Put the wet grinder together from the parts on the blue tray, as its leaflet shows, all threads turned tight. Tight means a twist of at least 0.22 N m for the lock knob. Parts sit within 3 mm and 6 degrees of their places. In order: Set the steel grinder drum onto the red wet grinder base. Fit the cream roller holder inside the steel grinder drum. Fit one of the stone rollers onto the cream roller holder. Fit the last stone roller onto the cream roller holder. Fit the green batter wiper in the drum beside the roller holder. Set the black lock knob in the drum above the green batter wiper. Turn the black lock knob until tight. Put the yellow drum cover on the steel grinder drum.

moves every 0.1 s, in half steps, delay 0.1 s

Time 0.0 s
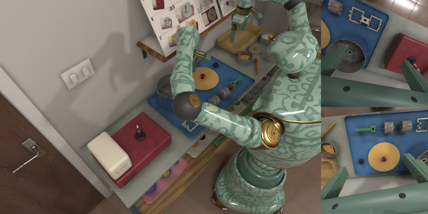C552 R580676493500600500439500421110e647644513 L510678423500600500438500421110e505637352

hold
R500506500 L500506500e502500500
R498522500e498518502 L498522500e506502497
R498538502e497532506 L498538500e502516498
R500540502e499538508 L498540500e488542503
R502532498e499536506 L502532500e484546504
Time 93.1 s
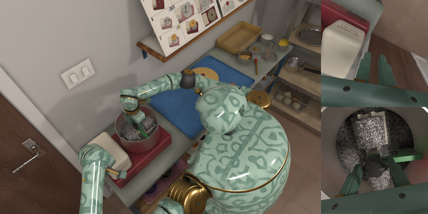C552 R448724391500600500582500442050e511681426 L424702321483598511448500415016e442674248

R500498500500376500500
R500498500500378500500
R502498500502378500500e502488500
R502498500502380500500
R502498500500376500500
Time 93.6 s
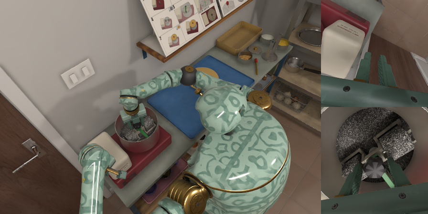C552 R448724391500600500588500548050e512676426 L424702321483598511448500415016e442674248

R500498500500376500500
R500498500500378500500
R502500500502378500500
R502498500502378500500
R500498500500378500500
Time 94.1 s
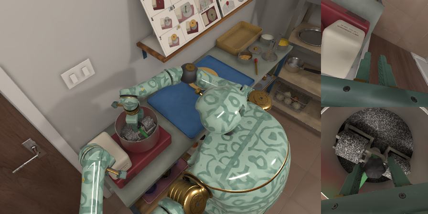C552 R448724391500600500495500600050e512671425 L424702321483598511448500415016e442674248

R500498500500378500500
R502500498500378500500e502494500
R502500498502378500500
R500498500502376500500
R500498500500378500500
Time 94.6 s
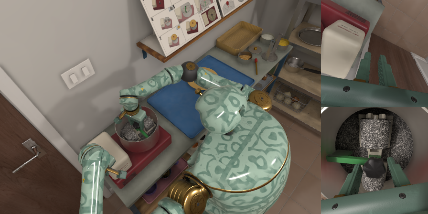C552 R448724391500600500408500539050e513668424 L424702321483598511448500415016e442674248

R502498500500376500500
R502498500500376500500
R500498500502378500500
R500498500502386500500
R502500500502428500500
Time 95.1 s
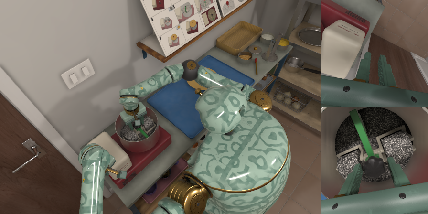C552 R448724391499600500425499434050e513666424 L424702321483598511448500415016e442674248

R502500500500472498500e500508502
hold
hold
R502498500500550500460
R502498500500600502460
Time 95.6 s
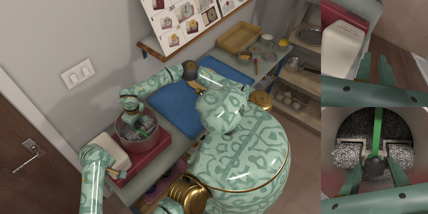C552 R448724391500600500450500413050e513666424 L424702321483598511448500415016e442674248

R500500500500622502464
R500500498500624500500
R500500498498624502500
R500500498498624502500
R500500498498622502500
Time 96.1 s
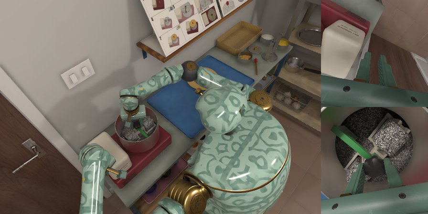C552 R448724391500600500400500497036e513667424 L424702321483598511448500415016e442674248

R500500498498624502500
R500500498498624502500e497518506
R500500498500624502500
R500500498500624502500
R498500500500622502500
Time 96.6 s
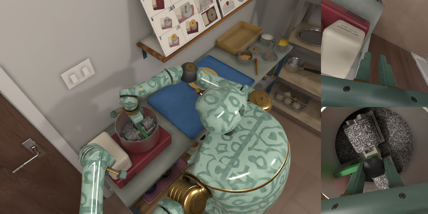C552 R448724391501600500455500589036e512670425 L424702321483598511448500415016e442674248

R498500500500622502500
R498500500500622502500
R498500500500624502500
R498500500500622502500e498522504
R498500500500624502500
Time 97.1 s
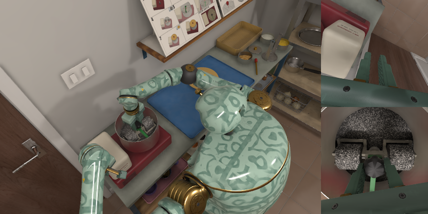C552 R448724391501600499560500580036e512673425 L424702321483598511448500415016e442674248

R500500500502624502500
R500500500502622502500
R500500500500620502500
R500500500500606502500
R500500500500582502500
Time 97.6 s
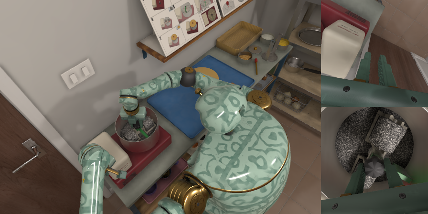C552 R448724391500600499598500481036e511678426 L424702321483598511448500415016e442674248

R502498500500482500500
hold
hold
hold
hold
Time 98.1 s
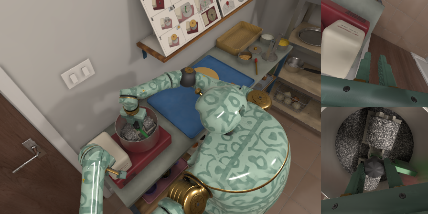C552 R448724391500600499596500471036e511678426 L424702321483598511448500415016e442674248

R502498500500508500500
R502498500500518500500
R502498500500524500500
R502498500500524500500
R502498500500518500500
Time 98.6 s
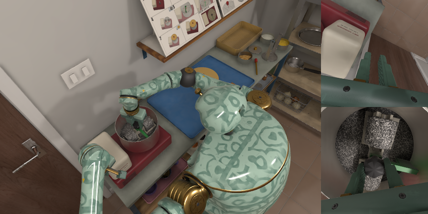C552 R448724391500600500593500464036e511679426 L424702321483598511448500414016e442674248

hold
hold
R502498500500506500516
hold
hold
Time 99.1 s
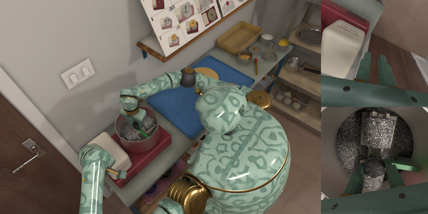C552 R448724391500600500591500458052e511679426 L424702321483598511448500415016e442674248

hold
R500496500
R502476500
R508452501
R537440510
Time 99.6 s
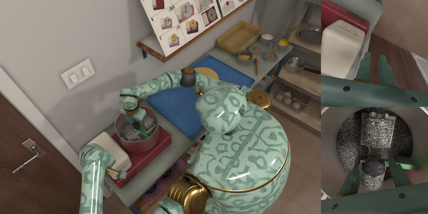C552 R448722391500600499590500456052e511678426 L424702321483598511448500415016e442674248

R570444519
R599466528
R618488535e569512588
R622504540
R621510548
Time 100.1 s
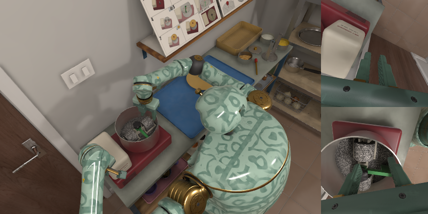C552 R467712397499600500590501456052e523673441 L424702321483598511448500415016e442674248

R612520557
R607528568
R596538577500500496500
R588544582
R587548586
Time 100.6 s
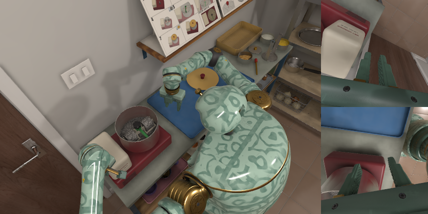C552 R495717413499600500590501456052e549680460 L424702321483598511448500415016e442674248

R585546586
R585548588500500498500
R583548586
R583546584
R583546584
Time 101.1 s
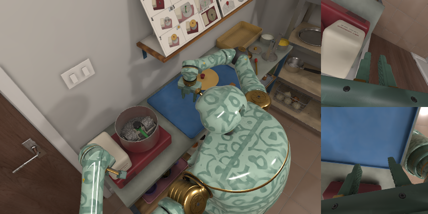C552 R516730436500600499590499456052e582687467 L424702321483598511448500415016e442674248

R583546586
R581546591502500498500
R572542595
R560538603
R547534610
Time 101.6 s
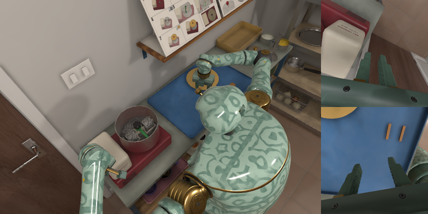C552 R537742460501600499590499456052e609690461 L424702321483598511448500415016e442674248

R534530617
R518524623
R506520626
R498516623502500498500
R493514617
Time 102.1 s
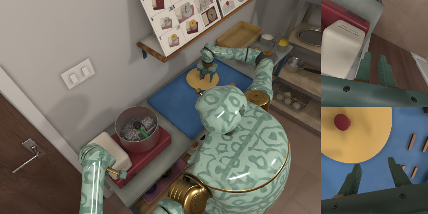C552 R544750491501600498590499456052e610691461 L424702321483598511448500415016e442674248

R493510593
R494506567
R495502535
hold
hold
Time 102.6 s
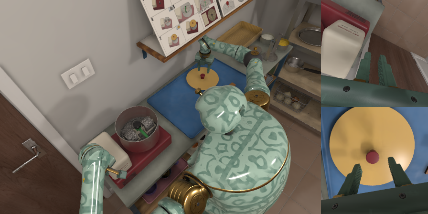C552 R544753512502600499590498456052e597693465 L424702321483598511448500415016e442674248

hold
hold
hold
R500516500
R500532500500500502500e498506500
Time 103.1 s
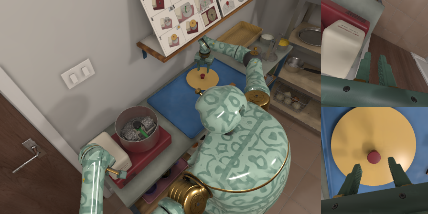C552 R543753513502600499590498456052e597693465 L424702321483598511448500415016e442674248

R500548500
R500554500502500504500
R500550498
R500536500
R500518500
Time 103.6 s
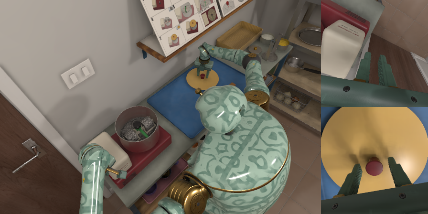C552 R543765513500600500590500456052e597697464 L424702321483598511448500415016e442674248

hold
hold
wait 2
R500500500500500500460
R500500500500500500460
R500500498500500500462
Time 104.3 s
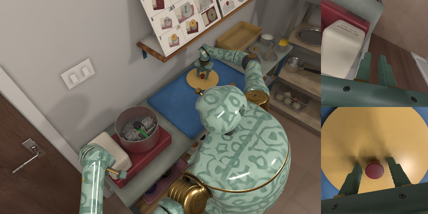C552 R543767513500600500590500456037e596697464 L424702321483598511448500415016e442674248

hold
R500486498
R500462498
R502442480
R503434447
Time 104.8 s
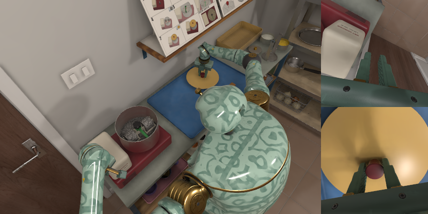C552 R543762512500600500590500456031e597696464 L424702322483598511448500415016e442674248

R504440415
R503454391
R502466379
R498470376
R492466376
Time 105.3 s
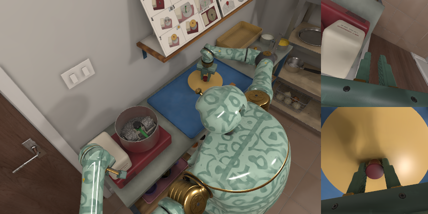C552 R544750487500600501590501456031e611691460 L424702321483598511448500414016e442674248

R482460377
R468456381
R457452388
R448448395e444490526
R440444401
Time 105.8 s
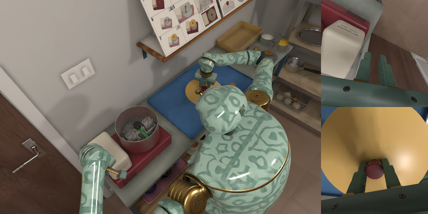C552 R537739457500600501590500456031e611690460 L424702321483598511448500414016e442674248

R434440404498500500500
R432440404
R433442406
R432440404
R433442406
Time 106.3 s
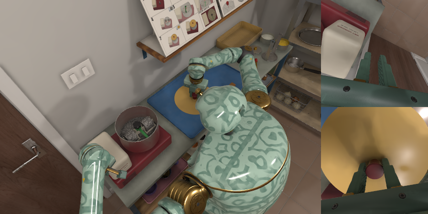C552 R520724432500600501590500456031e585685467 L424702321482598511448500414016e441674248

R433442406
R429444408
R419450409498500502500
R408462419
R396476428
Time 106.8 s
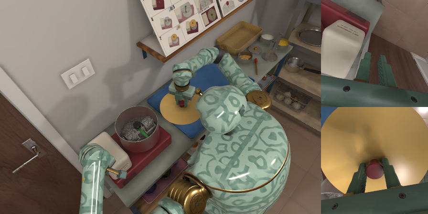C552 R501710408500600501590500456031e552677461 L424702321482598511448500414016e442674248

R389488438
R386494443
R384496445
R386496445
R403498453
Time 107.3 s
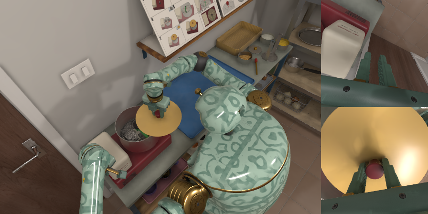C552 R473708393501600500590499456031e526671443 L424702321482598511448500414016e442674248

R426498465
R454498478
hold
hold
hold
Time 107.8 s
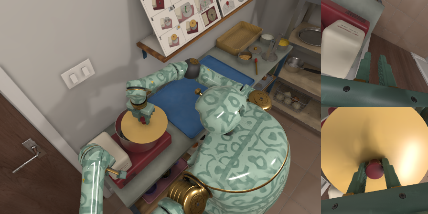C552 R459707386500600500590500456031e515669429 L424702321483598511448500415016e442674248

R500498500
R490500503
R475502510
R460504520
R448508525
